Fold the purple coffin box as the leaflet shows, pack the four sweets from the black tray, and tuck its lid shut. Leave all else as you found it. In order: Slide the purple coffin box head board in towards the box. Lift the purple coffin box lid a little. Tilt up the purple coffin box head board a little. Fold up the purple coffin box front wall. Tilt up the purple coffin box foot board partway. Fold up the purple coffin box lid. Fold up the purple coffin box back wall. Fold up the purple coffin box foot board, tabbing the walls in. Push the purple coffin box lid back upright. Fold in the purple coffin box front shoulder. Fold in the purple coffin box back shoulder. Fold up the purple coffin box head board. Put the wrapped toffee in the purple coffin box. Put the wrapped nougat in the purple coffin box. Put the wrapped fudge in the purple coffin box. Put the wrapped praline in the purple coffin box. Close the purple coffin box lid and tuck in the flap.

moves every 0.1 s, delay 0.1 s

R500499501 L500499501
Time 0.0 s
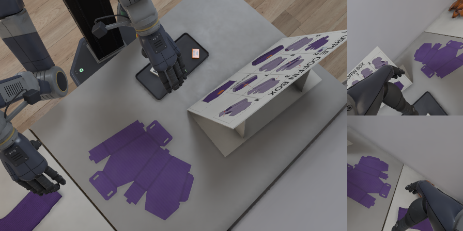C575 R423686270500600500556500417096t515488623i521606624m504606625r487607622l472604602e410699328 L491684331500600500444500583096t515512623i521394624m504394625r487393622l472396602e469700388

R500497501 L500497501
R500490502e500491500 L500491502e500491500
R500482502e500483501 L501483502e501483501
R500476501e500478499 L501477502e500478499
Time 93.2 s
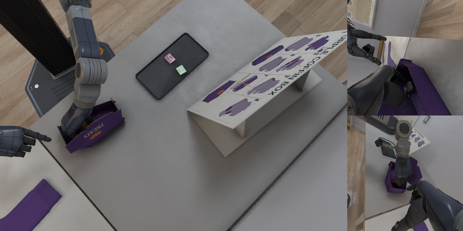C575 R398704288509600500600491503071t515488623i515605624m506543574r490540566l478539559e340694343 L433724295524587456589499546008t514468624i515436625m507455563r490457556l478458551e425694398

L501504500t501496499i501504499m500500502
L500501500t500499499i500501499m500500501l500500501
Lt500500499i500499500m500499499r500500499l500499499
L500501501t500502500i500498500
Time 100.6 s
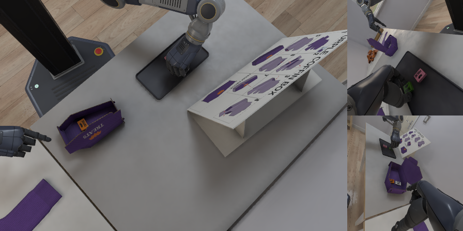C575 R398704288509600500600491503071t515488623i515605624m506543574r490540566l478539559e340694343 L506725350512597481584500554010t515470624i515433625m506457572r490460564l479461557e457688400

Lt501493498i501509498m500500497r500500497
Lm500500497l500500498
Lm500500497r500500497l500500498
L499499501
L499496501m500500497r500499497l500499498
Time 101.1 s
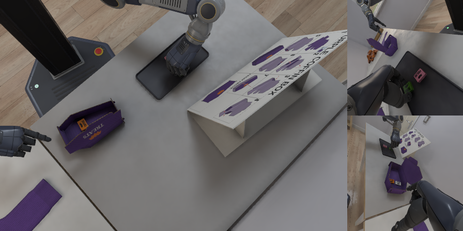C575 R398704288509600500600491503071t515488623i515605624m506543574r490540566l478539559e340694343 L506725350512597481584500554010t515470624i515433625m507457568r490460560l479460554e457688400

L499489500t500494499i501507499m500500497l500499498
L499481500t500496499i500504499m500499498
L493477497500501500500t500497499m500499500r500499500l500500501
L483476492500502500500t500496499m500500502r500499501
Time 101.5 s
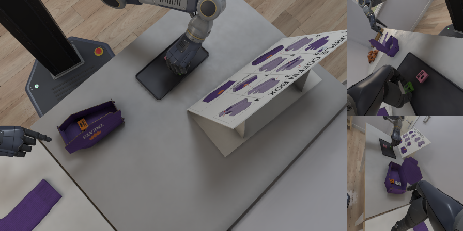C575 R398704288509600500600491503071t515488623i515605624m506543574r490540566l478539559e340694343 L506721350512597481584500554011t515471624i515434625m507456565r490459558l478459552e458687399

L470480486501503501500r500500502
L458486479502504501500
L451489474502504501500
L448490473502504501500
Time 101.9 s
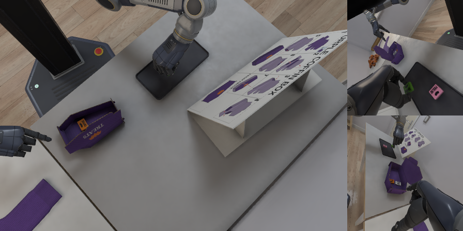C575 R398704288509600500600491503071t515488623i515605624m506543574r490540566l478539559e340694343 L494712344511598482587499550011t515471624i515434625m507457567r490459559l478459553e453689398

L448491474502505502500
L449492473502505502500
L451494472501504501500t500495499i501505499l501500501
L452497471501503501500i501504499
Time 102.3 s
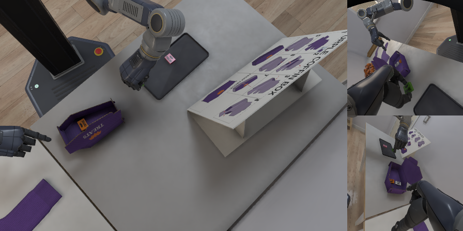C575 R398704288509600500600491503071t515488623i515605624m506543574r490540566l478539559e340694343 L474709333508599485590499545011t515471624i515434625m507457567r490459560l478459554e447691396

L454499469501503501500i501505499
L456500468500502501500t501494499i501506499l500500499
L460504470500501501500t501493499i501507499m500499499r499499499
L466510474500501501500t501492498i501508498m500499498r499499498l500499498
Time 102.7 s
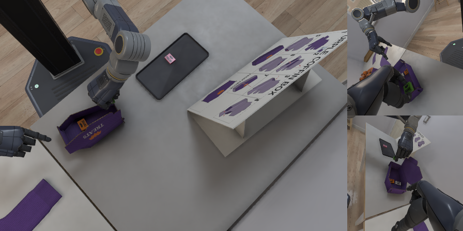C575 R398704288509600500600491503071t515488623i515605624m506543574r490540566l478539559e340694343 L450708318507599487592499540011t515471624i515433625m507456567r490459560l479459554e445691392

L475516481i501509498r500499498
L486524489499501500500m500499498r500499498l500499498
L494527495i501508498m500500498r500499498
L498524499
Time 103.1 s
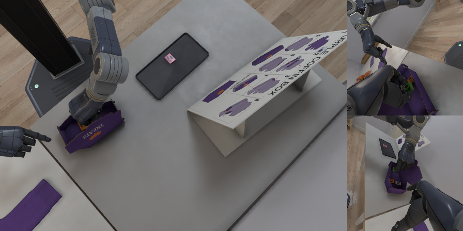C575 R398704288509600500600491503071t515488623i515605624m506543574r490540566l478539559e340694343 L439715309506599488592499538011t515470624i515434625m507455565r490458558l478458552e443691390

L499519501t501493498i501507498m500500499
L500514501t500496499i500504499m500500501r500500501l500501501
L500509501m500500503r500501502l501501502
L500505501t500496499r500501503
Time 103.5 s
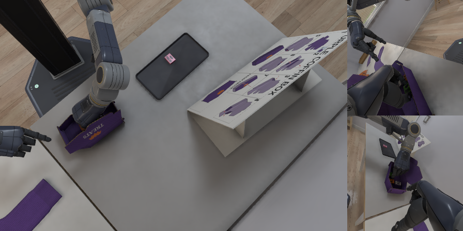C575 R398704288509600500600491503071t515488623i515605624m506543574r490540566l478539559e340694343 L438724308506599487592499538011t515471624i515434625m507455563r490457557l478458551e441691392

L500502501t500498500i500502500m500500501r500500501
Lt501500500i501500500m500500498r500499498l500500499
Lt500501500i500499500r500500498
Lt500503500i500497500r500500498
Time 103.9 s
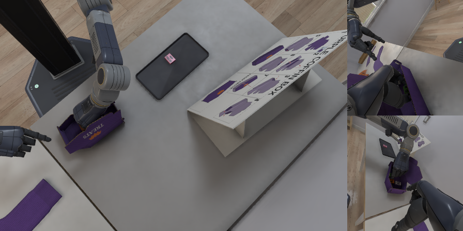C575 R398704288509600500600491503071t515488623i515605624m506543574r490540566l478539559e340694343 L438726308506599487592500538012t515472624i515433625m507456565r490458558l479459553e441691393

Li500497500r500500499l500499499
hold
Li500497500
hold
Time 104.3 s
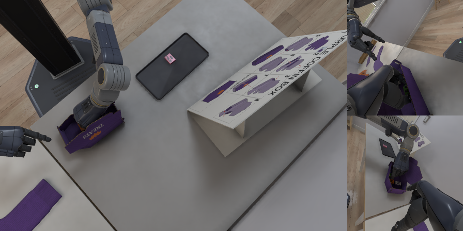C575 R398704288509600500600491503071t515488623i515605624m506543574r490540566l478539559e340694343 L438726308506599487592500538016t515474624i515431625m507456564r490458557l478458551e441692393

hold
Li500498500
hold
hold
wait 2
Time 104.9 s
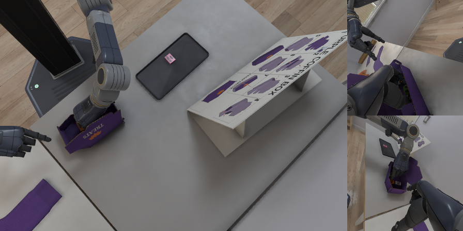C575 R398704288509600500600491503071t515488623i515605624m506543574r490540566l478539559e340694343 L438726308506599487592500538017t515474624i515429625m507456564r490457557l478458551e441692393

hold
L500500501i500500501
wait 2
L500501501
hold
Li500501500
L500498501
L500493501i500501499
L500485500t500501500m500500502r500501502l500501501
L501477501t500502500m500500506l501502505
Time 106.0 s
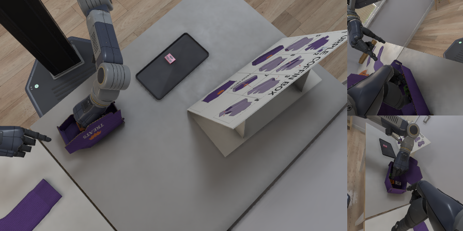C575 R398704288509600500600491503071t515488623i515605624m506543574r490540566l478539559e340694343 L438724308506599487592500538017t515474624i515430626m507456564r490457557l478458551e441691392

L503470504m500501507r500502506l500501503
L508467507t500501500m500501507r500500504l501502504
L520475516499498499500m499500505r500501503l501502503
L532485527498497498500m499500502r500500502
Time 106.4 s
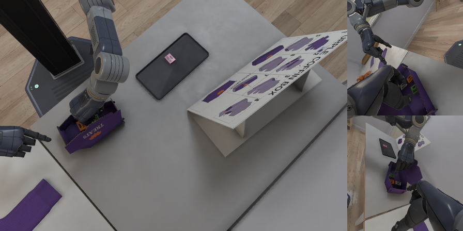C575 R398704288509600500600491503071t515488623i515605624m506543574r490540566l478539559e340694343 L440712310506599487592500538018t515476624i515430625m507457570r490459561l478460555e444690390

L540492534497497498500m500500502r500500502l500500502
L543496537496496498500r500500502
L543499539495495497500r500500502l500500501
L543500540494494496500r500500502l500500501
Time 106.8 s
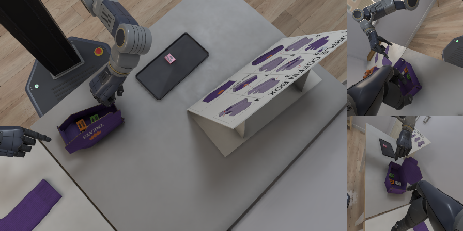C575 R398704288509600500600491503071t515488623i515605624m506543574r490540566l478539559e340694343 L457708323510598482590499544018t515476624i515430625m506457573r490459564l479461558e442692396

L542502541493493495500r500500502l500500501
L541503542492492494500
L541504543492491494500
L540505542491491494500
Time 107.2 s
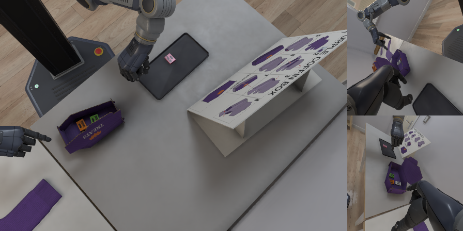C575 R398704288509600500600491503071t515488623i515605624m506543574r490540566l478539559e340694343 L476708341519594472585499553018t515476624i515430625m507457574r490459566l478461559e436693403

L538506540491491494500
L535508536493492495500
L524514525496495496500
L511519513498497497500
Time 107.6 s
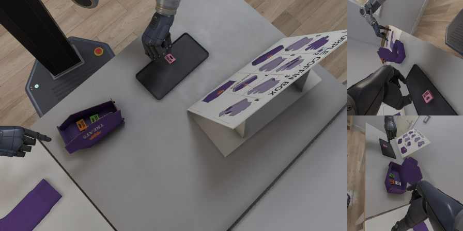C575 R398704288509600500600491503071t515488623i515605624m506543574r490540566l478539559e340694343 L494710358530588463577500564018t515476624i515430625m507457574r490459566l478461559e434694404

L503517505
L500511501
L499506500
hold
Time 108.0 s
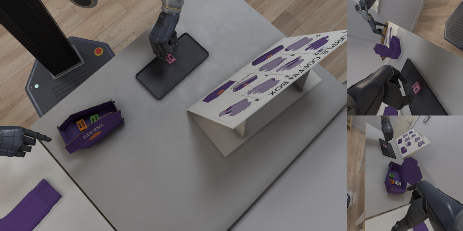C575 R398704288509600500600491503071t515488623i515605624m506543574r490540566l478539559e340694343 L497718361534586463575499566018t515476624i515430625m507457574r490459566l478461559e432694404

hold
hold
hold
L499504501
L500509501
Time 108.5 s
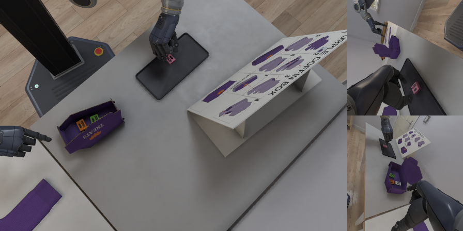C575 R398704288509600500600491503071t515488623i515605624m506543574r490540566l478539559e340694343 L497718361534586463575499566018t515476624i515430625m507457574r490459566l478461559e431694404

L500514500500501500500
L500516500
L499512501
L499507501
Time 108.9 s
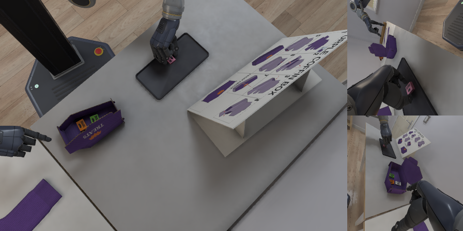C575 R398704288509600500600491503071t515488623i515605624m506543574r490540566l478539559e340694343 L497725361533587462576499565018t515476624i515430625m507457574r490459566l478461559e431694405

hold
Lt500499500i500499500
Lt501495499i501504500m500500499r500500499
Lt501491498i501507499m500500497r500500497l501500497
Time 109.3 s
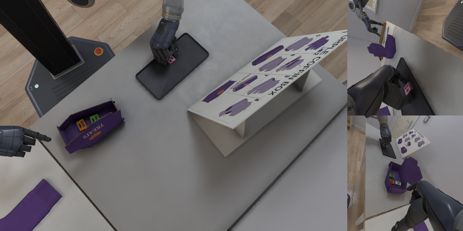C575 R398704288509600500600491503071t515488623i515605624m506543574r490540566l478539559e340694343 L497726361534586462576499565018t514476624i515430625m507457574r490459566l478461559e430694405

hold
Lt501494499i501507499m500500497r500500497l501499497
Lm500500497r500500497l501499497
L500501501500500500500i501506499m500500497
Lt500496500m500500497r500500497l500500498
